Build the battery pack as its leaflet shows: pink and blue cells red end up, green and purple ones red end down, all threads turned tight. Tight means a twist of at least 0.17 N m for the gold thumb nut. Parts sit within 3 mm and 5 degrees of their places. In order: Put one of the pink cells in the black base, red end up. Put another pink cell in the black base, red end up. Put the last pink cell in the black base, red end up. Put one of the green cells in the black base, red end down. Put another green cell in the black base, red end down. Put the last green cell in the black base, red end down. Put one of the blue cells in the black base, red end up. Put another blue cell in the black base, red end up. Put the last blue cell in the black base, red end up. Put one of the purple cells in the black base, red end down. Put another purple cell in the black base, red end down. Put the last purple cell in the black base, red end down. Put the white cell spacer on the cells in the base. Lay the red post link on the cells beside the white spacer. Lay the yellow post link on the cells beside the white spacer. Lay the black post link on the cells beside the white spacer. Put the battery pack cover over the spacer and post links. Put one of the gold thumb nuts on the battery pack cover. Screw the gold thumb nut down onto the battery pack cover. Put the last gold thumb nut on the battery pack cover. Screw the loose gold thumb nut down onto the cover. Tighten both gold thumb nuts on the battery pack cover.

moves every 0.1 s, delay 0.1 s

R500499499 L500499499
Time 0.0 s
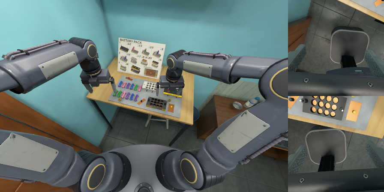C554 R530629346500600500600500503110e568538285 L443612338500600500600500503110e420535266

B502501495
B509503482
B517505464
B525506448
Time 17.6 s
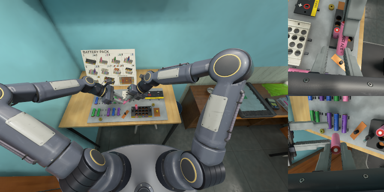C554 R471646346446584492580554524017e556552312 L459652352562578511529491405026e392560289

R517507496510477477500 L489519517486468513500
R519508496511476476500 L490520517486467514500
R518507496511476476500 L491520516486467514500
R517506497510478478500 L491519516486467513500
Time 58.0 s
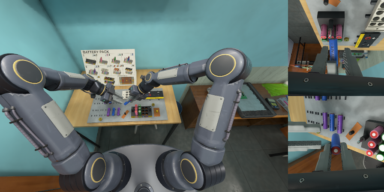C554 R474649347443582492579557522017e554552312 L458650350565576496514493599026e419548299

R530504503510477477500 L475520515512532514500
R531503503511476476500 L476522515513533514500
R530502503511477477500 L476522516514532514500
R528501504510478478500 L475522517514533515500
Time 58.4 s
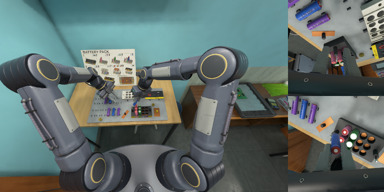C554 R488651349481598493578520559017e545548308 L445661358540591485565483574026e422554307

R525501504509481481500 L475521518513533515500
R518501503507486486500 L476520518513532515500
R512500501504491491500 L476520519514532514500
R506500500502495495500 L477519518513531513500
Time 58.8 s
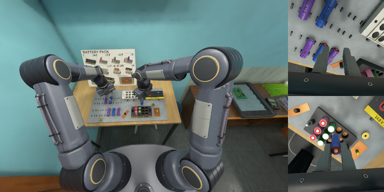C554 R494651351499600499569501573017e539546305 L436669365517598489592489537026e425558313

L479517517511527512500
L486512513508520510500
L491507508506514507500
R501499498 L496503503
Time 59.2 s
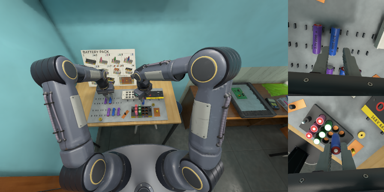C554 R495651351500600500567500574017e539546305 L429675371501600499600499506026e427560315

L499500500501502501500
L500499499
hold
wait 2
R500509500 L501505499
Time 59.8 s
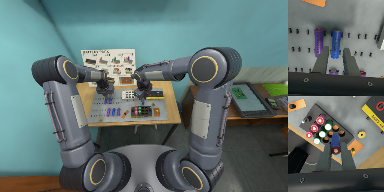C554 R495651350500600500567500574017e539546305 L429675371500600500600500504026e427561316

R500519500 L501511499
R500529500 L500516500
R500532499 L500517500
R500529499 L500516499
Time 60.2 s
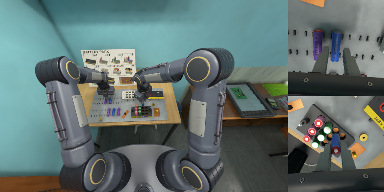C554 R495662351500600500567500574017e535550310 L429681371500600499600500504026e428564319

R501522499 L500511499
R501518499 L501505499
R501515499 L501501499
R500509499
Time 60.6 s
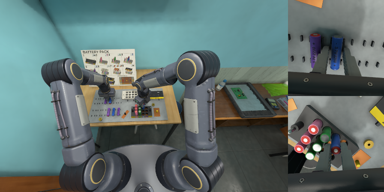C554 R495671351500600500567500574017e533554314 L429684371500600500600500504026e428566320

hold
hold
hold
R501499499501500500510 L500499499501499500474
R501499499501500500506
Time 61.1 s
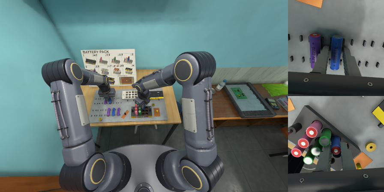C554 R495672351500600500567500574017e532555314 L429685371500600500600500504026e428566320

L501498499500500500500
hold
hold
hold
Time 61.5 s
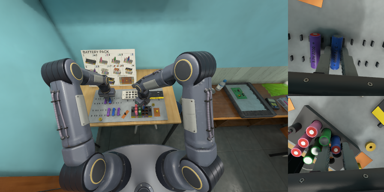C554 R495672351500600501567499574023e532554314 L429684371500600500600500504017e428566320

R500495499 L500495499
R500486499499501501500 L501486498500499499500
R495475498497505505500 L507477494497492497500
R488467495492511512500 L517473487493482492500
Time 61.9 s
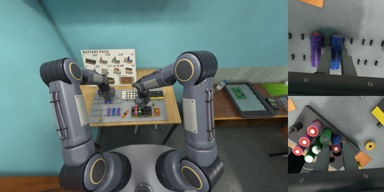C554 R494666351497600499570503572023e535552312 L430679370502600498600498509017e427563317

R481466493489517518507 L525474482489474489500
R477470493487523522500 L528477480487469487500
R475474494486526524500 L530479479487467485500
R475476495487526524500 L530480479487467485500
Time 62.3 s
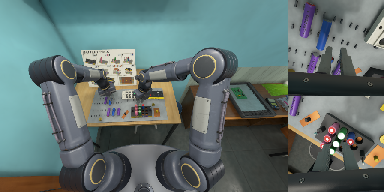C554 R484654348466593487582536544030e548551312 L441669363524596487585486551000e425559313

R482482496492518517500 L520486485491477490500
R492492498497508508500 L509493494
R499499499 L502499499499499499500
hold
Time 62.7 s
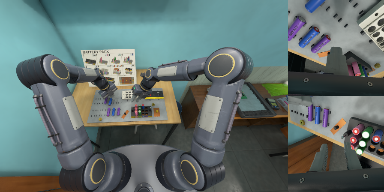C554 R479649348450586487581551528030e554551312 L446666359535593486571484568000e424557311

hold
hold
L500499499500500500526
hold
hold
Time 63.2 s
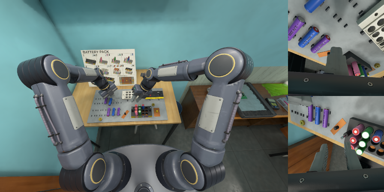C554 R480649347450586487581551528030e554551311 L446666359535592485571484568000e424557311

hold
hold
hold
L500496499501501501500
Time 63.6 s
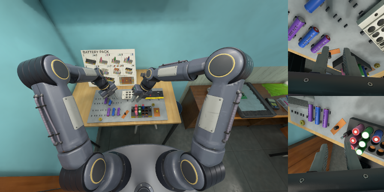C554 R480649347450586487581551528030e554551311 L446666359535592485571484568026e424557311

L498489501502504501500
L493491504504511504500
L485502508507520507500
L479513512510527510500
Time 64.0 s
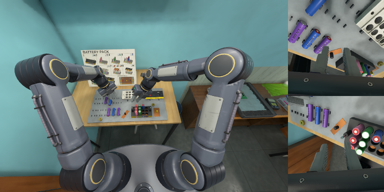C554 R480649347450586487581551528030e554551312 L443664361527595485582485555026e425556311

L476517515512531511500
L477518515512532512500
L478517514511531511500
L482514512509525509500
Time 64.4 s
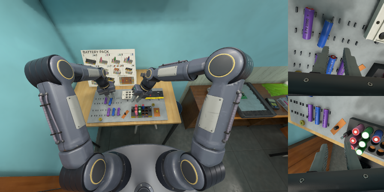C554 R480649347450586487581551528030e554551311 L433672368507600494599494511026e426559314

L488510508507517506500
L493505504504510504500
hold
hold
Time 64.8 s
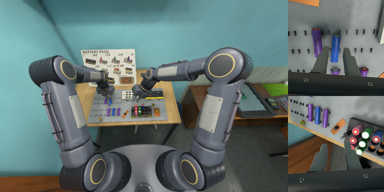C554 R480649347450586487581551528030e554551311 L429675370500600500600500493026e426560315

hold
L501505500
L501511502501500500500
L501517501
L500517500
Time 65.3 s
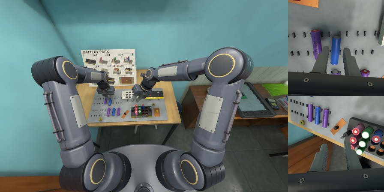C554 R480649347450586487581551528030e554551311 L429678371500600500600500493026e426563317

L500515499
L500511499
L501506499
hold
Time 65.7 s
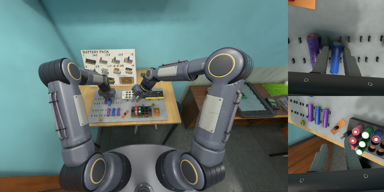C554 R480649347450586487581551528030e554551311 L429684371500600500600500493026e427566320

hold
hold
L500499499
hold
L499499499
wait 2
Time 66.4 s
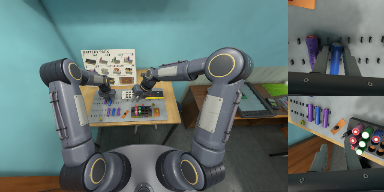C554 R480649347450586487581551528030e554551311 L429685371500600500600500493026e426566320

hold
L500500500500500500474
hold
hold
L501499499
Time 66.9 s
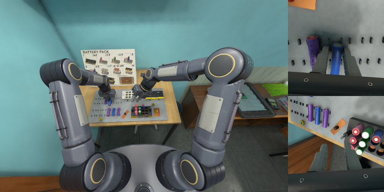C554 R480649347450586487581551528030e554551311 L429685371500600500600500493018e426566320

hold
hold
R498497499499502502500 L500493498
R495494499498506505500 L501484498499498499500
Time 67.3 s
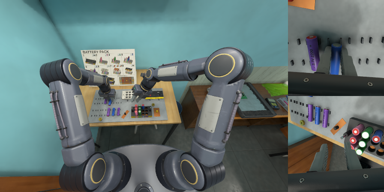C554 R479649347449585487581552527030e555551311 L429684371500600500600500493017e426566319

R491490498497510509500 L507477494496491497500
R488486497496514513500 L516475487492480492500
R487486498496515514500 L523476482489472489500
R490489498497512511500 L526479479486467487500
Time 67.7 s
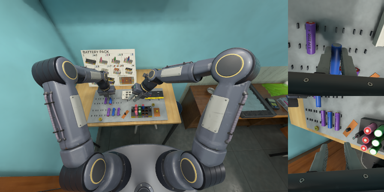C554 R474644347433574495573567507030e561552311 L436673366514599490596489525017e425561315

R494493499498507507500 L527482479486466486500
R497496499 L527481480486465486500
R500498499500501501500 L526481481486466486500
L527481481486465486500
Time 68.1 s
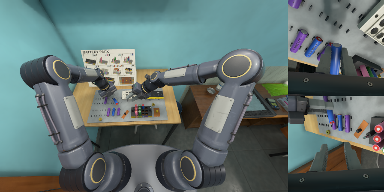C554 R473642347429571497571571503030e563553311 L447666357541590484567482572017e422558311

L526482481486465486500
R500500499 L526481482486465486500
L525481484487467487500
L524482485487469487500
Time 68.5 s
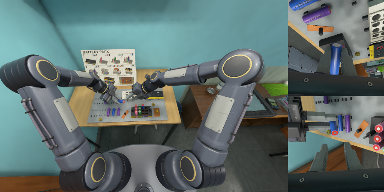C554 R473642347429571497571571503030e564553311 L457659351561579492526489596017e418553304

L519486488489474489500
L513490491492481492500
L508493495496489496500
hold
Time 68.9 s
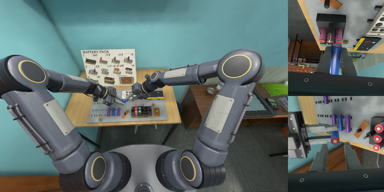C554 R473642347429571497571571503030e563553311 L463654348571571503495500600017e416550299

hold
hold
hold
R495504499
R489509499
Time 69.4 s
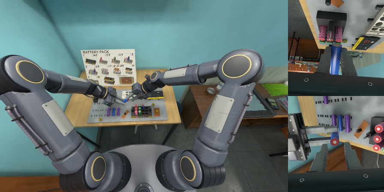C554 R473643347429571497571571503030e563553312 L463654348571571503496500600017e416550299

R487511499500500499500
R489510499500500499470
R493506499
hold
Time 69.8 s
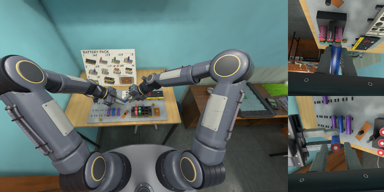C554 R467647347430571497571570503030e559556315 L463654348571571503496500600017e416550299

hold
hold
hold
hold
hold
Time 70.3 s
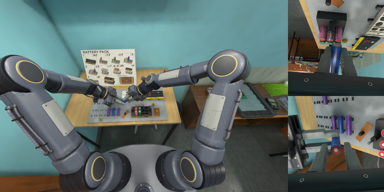C554 R467647347430571497571570503019e559556315 L463654348571571503496500600017e416550299

hold
hold
L501500499500500500511
hold
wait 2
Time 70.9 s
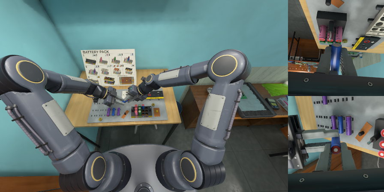C554 R467647347430571497571570503017e559556315 L463654348571571503496500600028e416550299

L499498498
R504500498501497497500 L493493498501501501500
R509501497503493493500 L486490498502504502500
R516502496506487488500 L482495497506514506500
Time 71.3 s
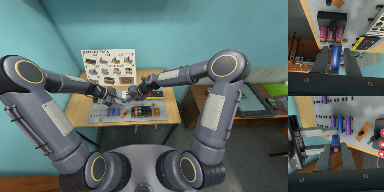C554 R468648347432573495573568506017e557554314 L461653347570571502497499600028e415549297

R522503496508483483500 L481505495509523510500
R528504496510479479500 L483513494511529513500
R531504497511477477500 L485518495513532514500
R532503497511476477500 L486519495513533514500
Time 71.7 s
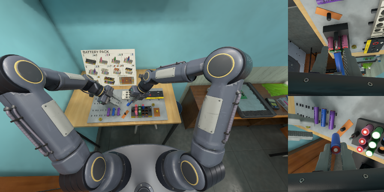C554 R478649345455589490582546534017e549548308 L454656346557581491532488594028e418550299

R531503497511476477500 L486520496513534515500
R529502497510478478500 L485520497513533515500
R526501498509481481500 L485520497513533514500
R520501498507486486500 L485519497513533514500
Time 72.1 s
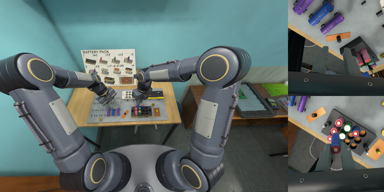C554 R490651345488599495575512565017e542545303 L447665345533593485575484564028e422550303

R512500498504491491500 L486518498513532514500
R506500499502495495500 L487517499513531514500
L489514500511526512500
R501499499 L491511500508520509500
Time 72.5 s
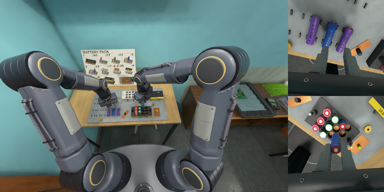C554 R495651345500600500568500574017e540544302 L441673344506600495598495517028e428550304

L494507500506513506500
L497503499503506503500
L500500499501502501500
hold
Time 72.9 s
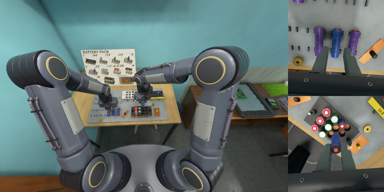C554 R495651345500600500568500574017e540544302 L439675345500600500600500504028e430549305

hold
R500509499 L500505499
R500520499 L500511499
R500530499 L500516499
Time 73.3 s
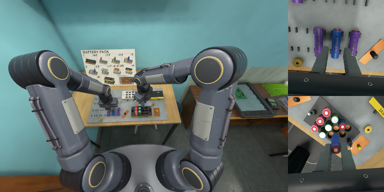C554 R495655345500600500568500574017e538545304 L439678345500600500600500504028e430551306

R501533499 L500517499
R501529499 L500515499
R500523499 L501511499
R500519499 L501506499
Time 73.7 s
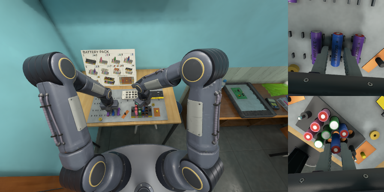C554 R495667344500600500568500574017e534550309 L439684344500600500600500504028e431555311

R501516499
R501509499
hold
R500499499
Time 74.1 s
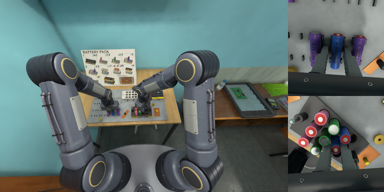C554 R495672345500600500568500574017e532552312 L439685344500600500600500504028e431555311

hold
hold
hold
R500499499500500500510 L500499499500500500472
R500499499500500500506
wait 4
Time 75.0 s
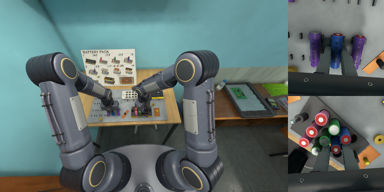C554 R495672345500600500568500574023e532552312 L439685344500600500600500504017e431555311

R501495499 L501494499500501500500
R500486499 L501485499500502500500
R496476499497504504500 L505478500500510498500
R488467499492512511500 L511474500499522495500
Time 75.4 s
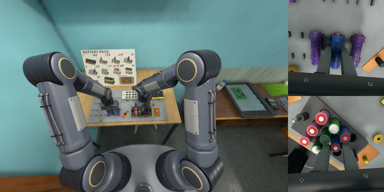C554 R494666344498600498569503572023e535550310 L440679344501600500600499498017e430552308

R481466499488518518506 L516474501500531491500
R476469500487522522500 L519477501501535488500
R474474501487525523500 L520480501503534485500
R473475502488527524500 L521481502506534482500
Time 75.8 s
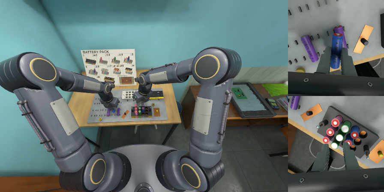C554 R484654345467593486582536545029e548550310 L447670345517598497586484452017e417551301

R475476503490526524500 L521481502509532481500
R478478503492524523500 L521480501511530480500
R482481504494521519500 L522479501514530479500
R487486503496515514500 L522479502517529479500
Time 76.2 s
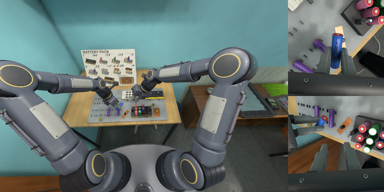C554 R475645346438578492577563513029e560552311 L455663346540592498555474420017e403556296

R493492501498508508500 L521480502519527479500
R498497500500503504500 L519481502521525480500
L515484502519520484500
R500499499500500500500 L511488501515513489500
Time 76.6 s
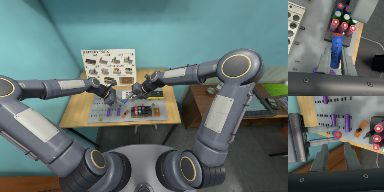C554 R473643347429571497571571503029e564553311 L464654347566575502512492401017e390564293

L508493500509508494500
L504497499504503497500
hold
L500499499500500500500
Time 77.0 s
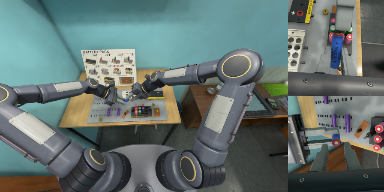C554 R473642347430571497571571503029e563553311 L466652348571571503505500400017e387567292

hold
hold
R495505498
R490510498
R488512498
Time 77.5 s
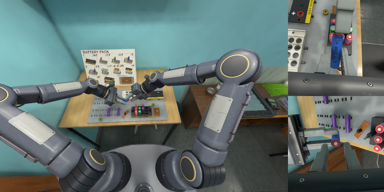C554 R470645347430571497571571503029e562554313 L465652348571571503505500400017e387567292

R490510499500500500471
R494506498
hold
hold
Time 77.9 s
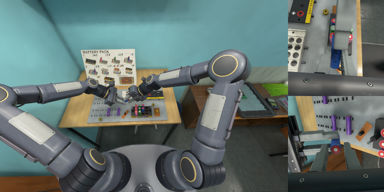C554 R468648347430571497571570503025e560556315 L465652348571571503505500400017e387567292

hold
hold
L501500499500500500512
hold
hold
